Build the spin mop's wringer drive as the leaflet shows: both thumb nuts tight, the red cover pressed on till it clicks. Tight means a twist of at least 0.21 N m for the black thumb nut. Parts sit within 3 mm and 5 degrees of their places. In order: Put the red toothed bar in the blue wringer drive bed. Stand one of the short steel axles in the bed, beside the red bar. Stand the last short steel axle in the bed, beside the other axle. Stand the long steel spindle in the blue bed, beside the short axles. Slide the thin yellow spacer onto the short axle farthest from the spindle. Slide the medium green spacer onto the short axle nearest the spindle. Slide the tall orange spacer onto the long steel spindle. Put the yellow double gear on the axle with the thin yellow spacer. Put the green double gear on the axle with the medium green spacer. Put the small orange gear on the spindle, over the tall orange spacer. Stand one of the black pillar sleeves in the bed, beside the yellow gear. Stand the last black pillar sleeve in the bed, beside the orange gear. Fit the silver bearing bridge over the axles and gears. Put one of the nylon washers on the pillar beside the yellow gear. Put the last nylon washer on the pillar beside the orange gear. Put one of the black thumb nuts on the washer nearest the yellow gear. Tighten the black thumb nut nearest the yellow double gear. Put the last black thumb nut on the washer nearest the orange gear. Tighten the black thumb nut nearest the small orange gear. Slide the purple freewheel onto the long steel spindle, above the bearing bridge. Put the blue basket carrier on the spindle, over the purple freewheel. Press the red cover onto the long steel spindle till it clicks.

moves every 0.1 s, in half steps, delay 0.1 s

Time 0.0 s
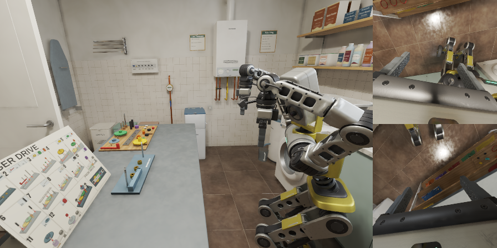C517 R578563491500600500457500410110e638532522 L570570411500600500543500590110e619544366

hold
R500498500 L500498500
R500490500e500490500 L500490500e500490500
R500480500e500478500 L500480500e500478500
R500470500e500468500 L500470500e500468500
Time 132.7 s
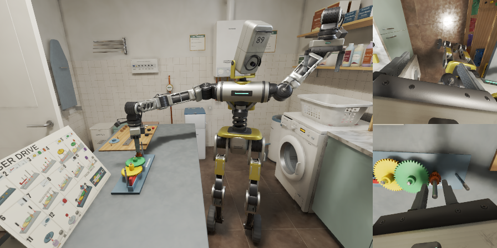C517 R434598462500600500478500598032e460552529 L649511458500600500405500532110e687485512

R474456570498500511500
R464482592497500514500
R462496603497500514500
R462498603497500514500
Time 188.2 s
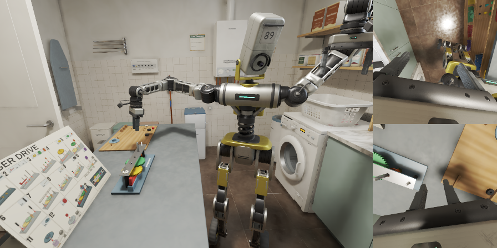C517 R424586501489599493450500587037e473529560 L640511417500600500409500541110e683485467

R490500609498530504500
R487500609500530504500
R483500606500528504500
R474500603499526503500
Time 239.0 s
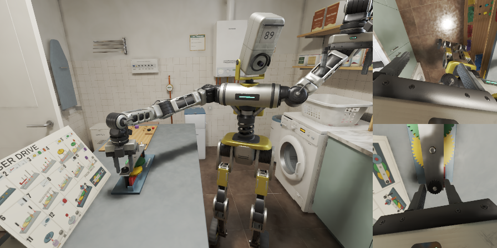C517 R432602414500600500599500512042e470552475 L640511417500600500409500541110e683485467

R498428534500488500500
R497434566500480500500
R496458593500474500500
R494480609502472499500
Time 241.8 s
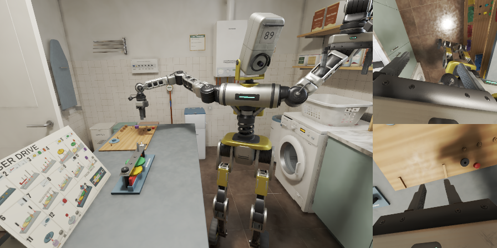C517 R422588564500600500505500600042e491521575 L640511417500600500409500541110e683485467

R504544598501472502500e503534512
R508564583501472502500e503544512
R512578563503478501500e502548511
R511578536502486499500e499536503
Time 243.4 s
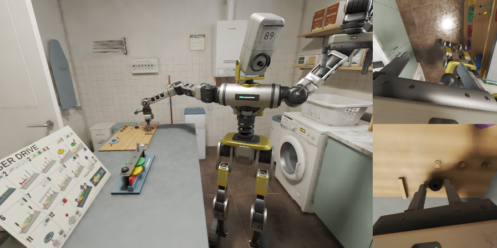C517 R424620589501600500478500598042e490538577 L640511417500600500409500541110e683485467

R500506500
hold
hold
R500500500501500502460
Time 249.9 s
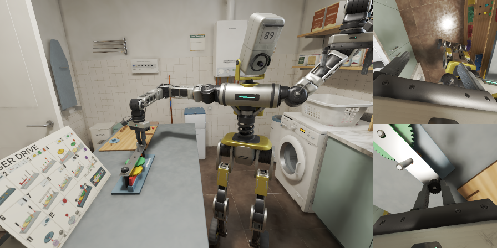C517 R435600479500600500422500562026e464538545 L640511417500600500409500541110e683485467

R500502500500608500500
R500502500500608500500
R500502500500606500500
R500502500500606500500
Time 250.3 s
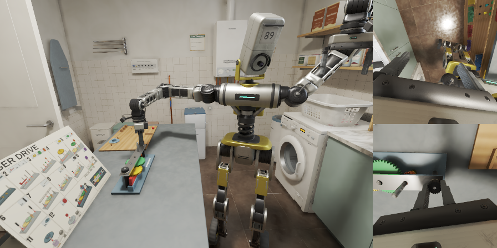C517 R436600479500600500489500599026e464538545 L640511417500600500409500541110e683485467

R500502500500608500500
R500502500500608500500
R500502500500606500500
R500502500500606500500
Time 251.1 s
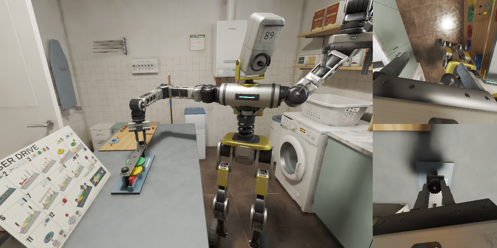C517 R435600479500600500600500510026e464539545 L640511417500600500409500541110e683485468

R501502502500524500500
hold
hold
R500500500500500500500
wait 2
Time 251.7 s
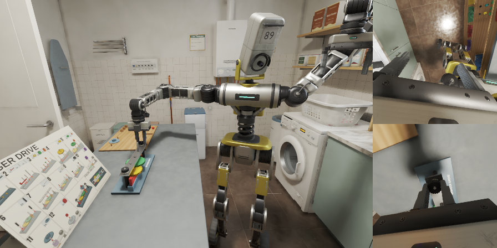C517 R435600479500600500600500490026e464539545 L640511417500600500409500541110e683485468

hold
R500500500500500500510
hold
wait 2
R500500500500496500500
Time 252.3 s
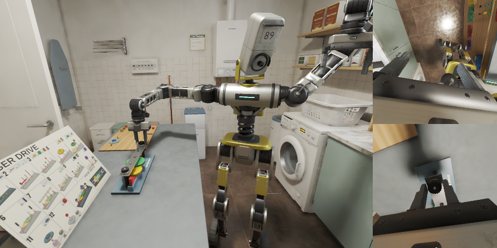C517 R435600479500600500600500490036e464539545 L640511417500600500409500541110e683485468

R500500500500462500500
R500502500500418500500
R500502500500394500500
R500500500500388500500
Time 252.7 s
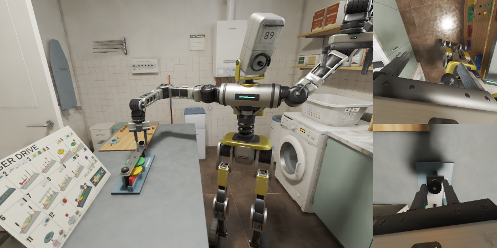C517 R436601479500600500596500530036e464539545 L640511417500600500409500541110e683485468

R500500500500388500500
R500500500500388500500
R500500500500390500500
R500500500500390500500
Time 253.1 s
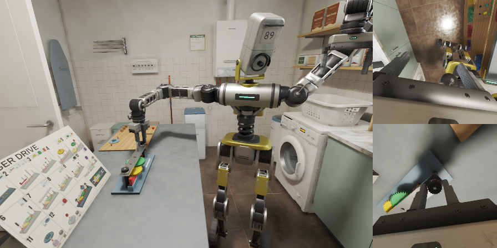C517 R435601479500600500543500590036e464539545 L640511417500600500409500541110e683485468

R500500500500388500500
R500500500498388501500
R500500500498388501500
R500500500500388500500
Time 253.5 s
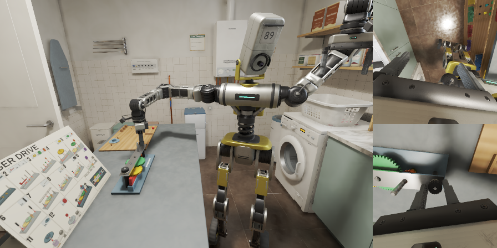C517 R436601479500600500462500593036e464539545 L640511417500600500409500541110e683485468

R500500500500388500500
R500500500500388500500
R500500500500388500500
R500500500500388500500
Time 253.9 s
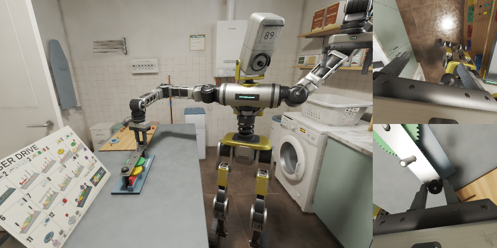C517 R436601479500600500406500535036e464539545 L640511417500600500409500541110e683485468

R500500500500390500500
R500500500500390500500
R500500500500388500500
R500500500500388500500
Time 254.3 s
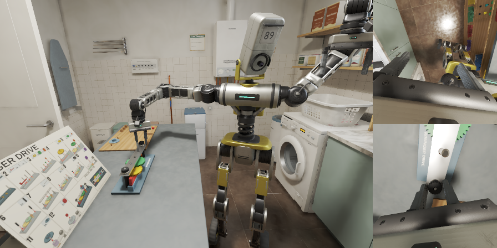C517 R436601479500600500411500455036e464538545 L640511417500600500409500541110e683485468

R500500500500388500500
R500500500500388500500
R500500500500388500500
R500500500500388500500
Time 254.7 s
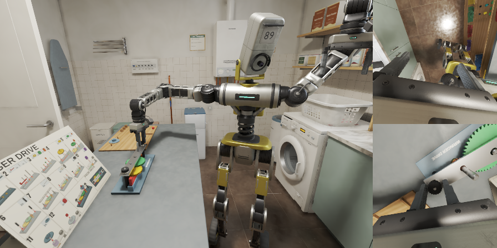C517 R436601479500600500474500404036e464538545 L640511417500600500409500541110e683485468

R500500500500388500500
R500500500500390500500
R500500500500390500500
R500500500500392500500
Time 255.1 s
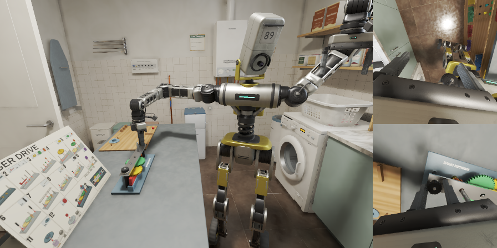C517 R436601479500600500553500415036e464538545 L640511417500600500409500541110e683485468

R500500500500424500500
hold
R500500500500494500500
hold
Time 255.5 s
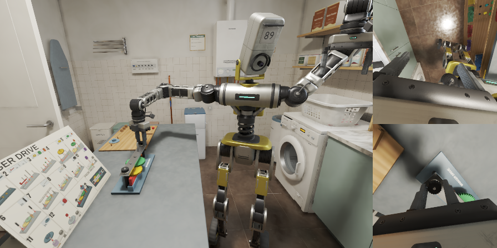C517 R436601479500600500584500446036e464538545 L640511417500600500409500541110e683485468

hold
R500500500500502500464
hold
hold
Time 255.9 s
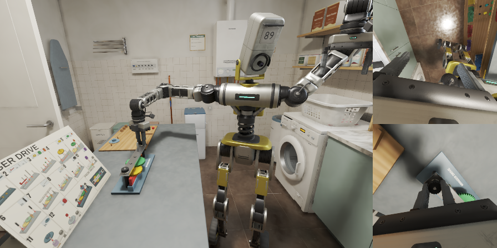C517 R435601479500600500584500446026e464538545 L640511417500600500409500541110e683485468

hold
R500500500500502500500
R500500500500536500500
R502500499500580500500
R502500499500606500500
R502500499500612500500
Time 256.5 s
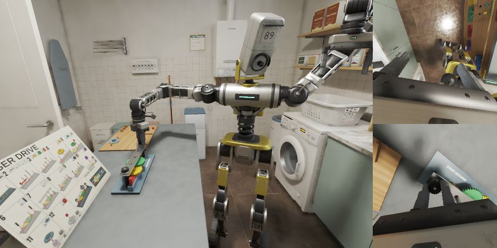C517 R435601479500600500565500424026e464538545 L640511417500600500409500541110e683485468

R502500499500612500500
R502500499500612500500
R502500499500612500500
R502500499500612500500
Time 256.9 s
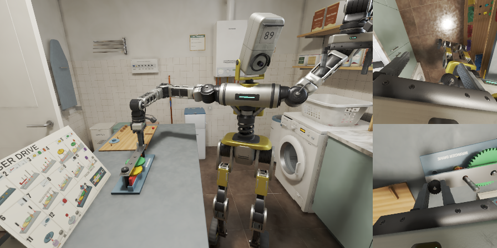C517 R435601479500600500488500401026e464538545 L640511417500600500409500541110e683485468

R502500499500612500500
R502500499500612500500
R502500499500612500500
R502500499500612500500
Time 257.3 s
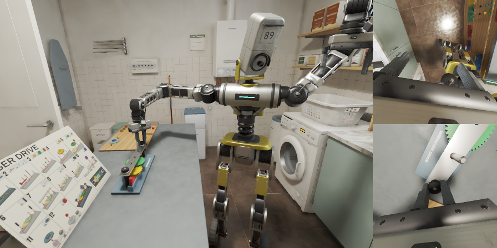C517 R435601479500600500419500442026e464538545 L640511417500600500409500541110e683485468

R502500499500612500500
R502500499499610498500
R502500499500610500500
R502500499500612500500
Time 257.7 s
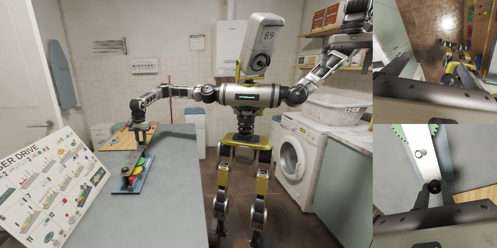C517 R435601479500600500402500520026e464538545 L640511417500600500409500541110e683485468

R502500499500612500500
R502500499500612500500
R502500499500612500500
R502500499500612500500
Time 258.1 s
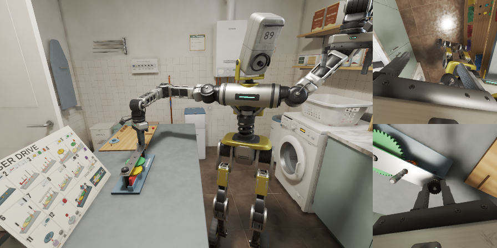C517 R435601479500600500449500586026e464538545 L640511417500600500409500541110e683485468

R502500499500612500500
R500500500500612500500
R500500500500612500500
R500500500500612500500
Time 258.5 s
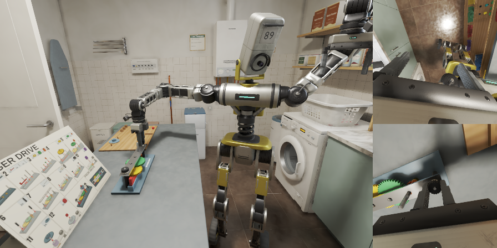C517 R435601479500600500529500596026e464537545 L640511417500600500409500541110e683485468

R502500499500612500500
R502500499500612500500
R502500499500612500500
R500500500500610500500
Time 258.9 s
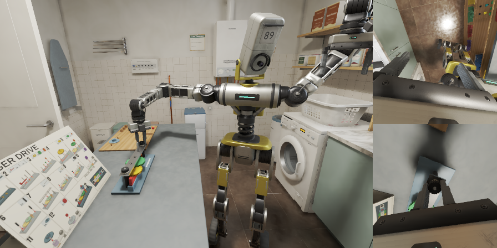C517 R435601479500600500590500543026e464537545 L640511417500600500409500541110e683485468

R500500500500576500500
hold
R502500499500506500500
hold
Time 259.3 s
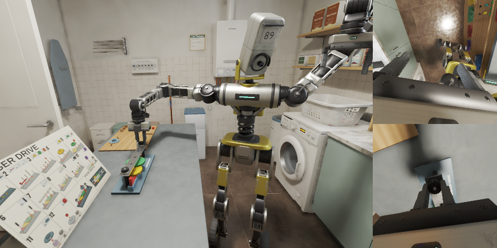C517 R435601479500600500600500491026e464537545 L640511417500600500409500541110e683485468

hold
R500500500500500500510
hold
R500500500
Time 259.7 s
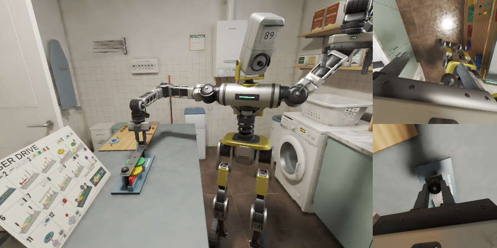C517 R435601479500600500600500490036e464537545 L640511417500600500409500541110e683485468

hold
R500500500500496500500
R500500500500462500500
R500500500500418500500
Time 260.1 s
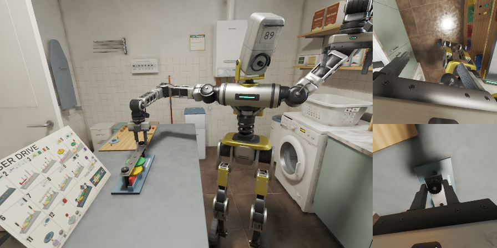C517 R436601479500600500600500494036e464537545 L640511417500600500409500541110e683485468

R500500500500394500500
R500500500500390500500
R500500500500390500500
R500500500500388500500
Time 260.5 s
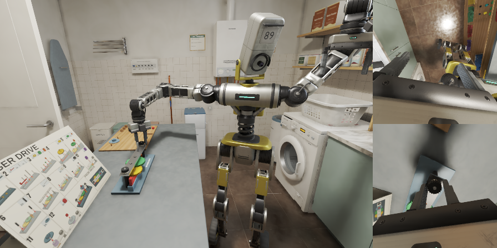C517 R436601479500600500576500565036e464537545 L640511417500600500409500541110e683485468

R500500500500388500500
R500500500500388500500
R500500500500388500500
R500500500500388500500
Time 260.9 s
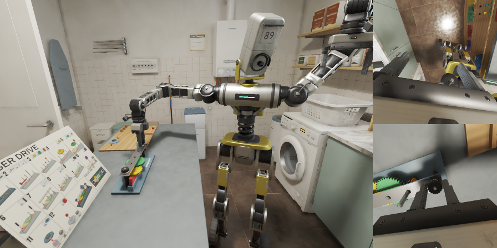C517 R436601479500600500503500600036e464537545 L640511417500600500409500541110e683485468

R500500500500388500500
R500500500500388500500
R500500500500388500500
R500500500500388500500
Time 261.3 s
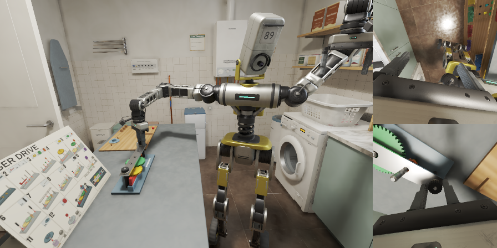C517 R436601479500600500428500570036e464537545 L640511417500600500409500541110e683485468

R500500500500388500500
R500500500500390500500
R500500500499390498500
R500500500499388498500
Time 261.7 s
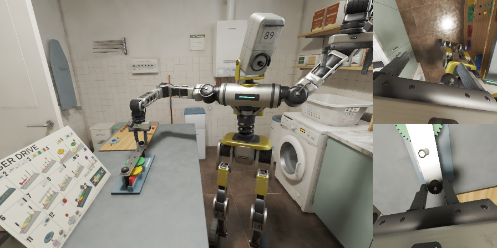C517 R436601479500600501400500495036e464537545 L640511417500600500409500541110e683485468

R500500500500388500500
R500500500500388500500
R500500500500388500500
R500500500500388500500
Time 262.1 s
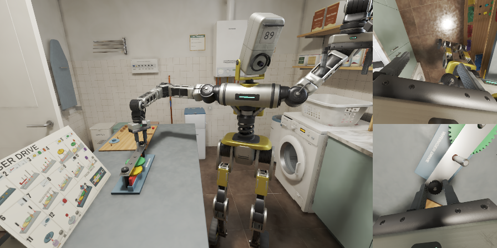C517 R436601479500600500437500423036e464537545 L640511417500600500409500541110e683485468

R500500500500388500500
R500500500500388500500
R500500500500388500500
R500500500500388500500
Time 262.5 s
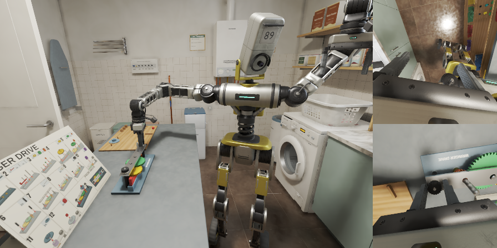C517 R436601479500600500515500401036e464537545 L640511417500600500409500541110e683485468

R500500500500388500500
R498500501500392500500
R498500501500426500500
R500500500500470500500
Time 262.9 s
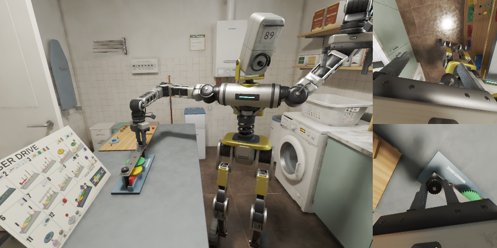C517 R435601479500600500581500441036e464536545 L640511417500600500409500541110e683485468

hold
hold
R500500500500500500464
hold
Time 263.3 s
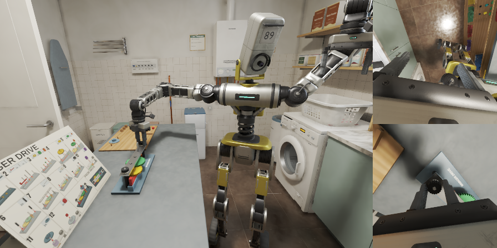C517 R436601479500600500584500446035e464536545 L640511417500600500409500541110e683485468

hold
hold
R500500500500504500500
R500500500500538500500
R502500499500580500500
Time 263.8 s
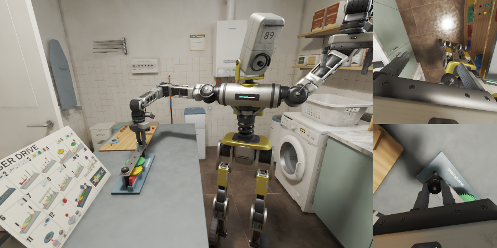C517 R435601479500600500582500443026e464536545 L640511417500600500409500541110e683485468

R502500499500604500500
R502500499500612500500
R502500499500612500500
R502500499500612500500
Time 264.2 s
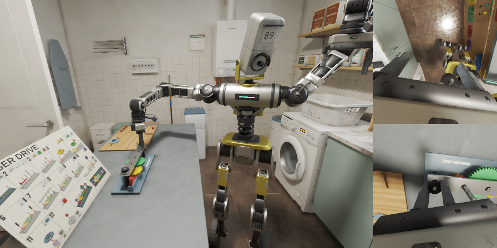C517 R435601479500600500519500402026e464536545 L640511417500600500409500541110e683485468

R502500499500612500500
R502500499500612500500
R502500499500612500500
R502500499500612500500
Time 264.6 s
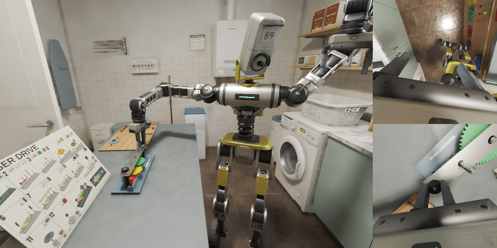C517 R435601479500600500441500420026e464536545 L640511417500600500409500541110e683485468

R502500499500612500500
R502500499500612500500
R502500499500612500500
R502500499500612500500
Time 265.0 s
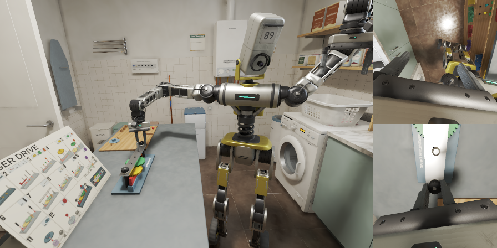C517 R435601479500600500401500490026e464536545 L640511417500600500409500541110e683485468

R502500499500612500500
R502500499500612500500
R502500499500610500500
R500500500500610500500
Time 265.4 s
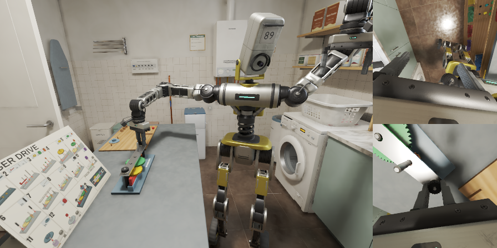C517 R435601479500600500425500566026e464536545 L640511417500600500409500541110e683485468

R500500500500612500500
R500500500500612500500
R500500500500612500500
R500500500500612500500
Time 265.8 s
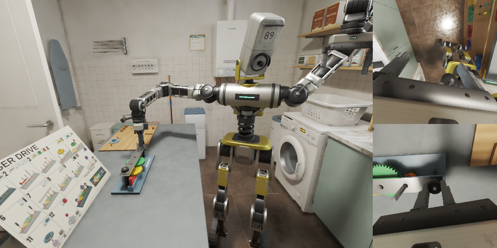C517 R435601479500600500498500600026e464536545 L640511417500600500409500541110e683485468

R500500500500612500500
R500500500500612500500
R500500500500612500500
R500500500500612500500
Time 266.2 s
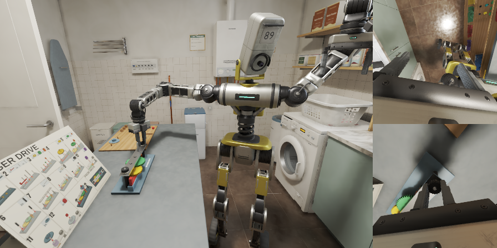C517 R435601479500600500572500569026e464535545 L640511417500600500409500541110e683485468

R500500500500612500500
R500500500502610499500
R500500500502574499500
R500500500500530500500
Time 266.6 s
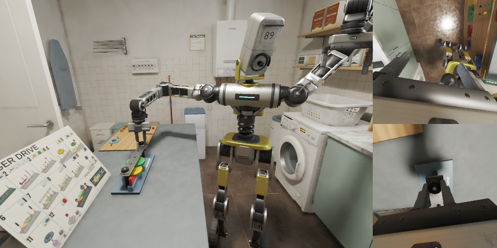C517 R435601479500600500600500497026e464535545 L640511417500600500409500541110e683485468

hold
hold
R500500500500500500510
hold
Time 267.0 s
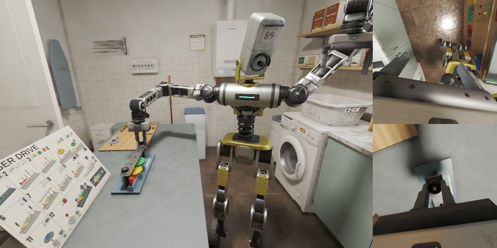C517 R435601479500600500600500491027e464535545 L640511417500600500409500541110e683485468

R500500500500498500500
R500500500500462500500
R500500500500418500500
R500500500500396500500
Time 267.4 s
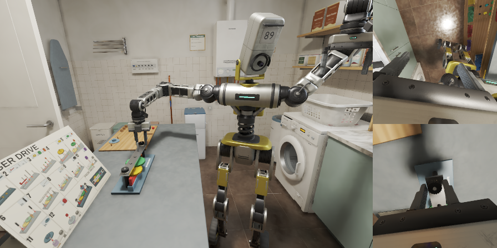C517 R435601479500600500599500510036e464535545 L640511417500600500409500541110e683485468

R500500500500390500500
R500500500500388500500e498506501
R500500500500388500500
R500500500500388500500
